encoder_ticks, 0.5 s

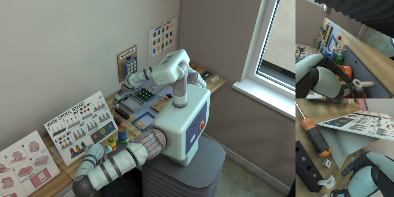R joints 58 59 -70 88 97 -35 -42, 552 -204 87, 36 -8 -93, 22 98 0, 20, tips 13 17 104, 13 62 105, 5 37 63. L joints 45 74 -71 123 91 -33 -53, 359 175 83, 37 -8 -93, 22 97 0, 0, tips 14 -33 103, 14 -44 103, 6 -36 60. Torso joints 288. Base. Camera -379 940 1441, 39 -63 -67, -85 -52 0
2703,2717,1252,3052,3153,1648,1573,20,13,17,104,13,62,105,5,37,63,2555,2890,1245,3447,3081,1670,1451,0,14,-33,103,14,-44,103,6,-36,60,288,0,0,2048

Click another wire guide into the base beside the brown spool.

2703,2717,1252,3052,3152,1648,1573,20,13,17,104,13,62,105,5,37,63,2550,2885,1243,3440,3079,1673,1442,0,13,-34,103,14,-43,104,5,-36,62,288,0,0,2048
